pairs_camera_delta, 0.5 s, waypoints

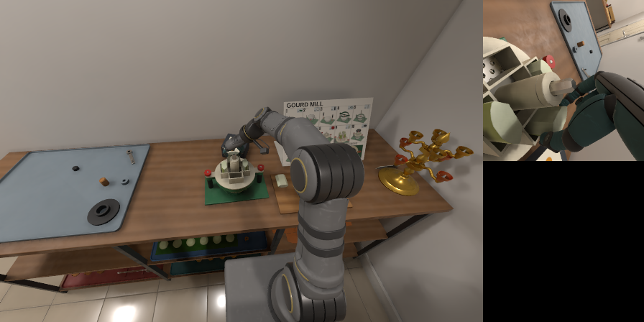R -34 -27 710, -5 42 91, -99 10 -10, 27, tips 13 12 105, 13 65 105, 6 37 55. Base. Head -6 47. Camera 660, 0 -68 -73

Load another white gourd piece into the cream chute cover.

position x=+0 y=+9 z=+11 rotation rx=-10.2 ry=+1.0 rz=-1.0 grip=-15 thumb thumb_x=+0 thumb_y=+6 thumb_z=-1 index index_x=+1 index_y=-6 index_z=-1 middle middle_x=+0 middle_y=+0 middle_z=+0 | base forward=+0 left=+0 turn_left=+0.0 | head pan=-0.1 tilt=+0.0
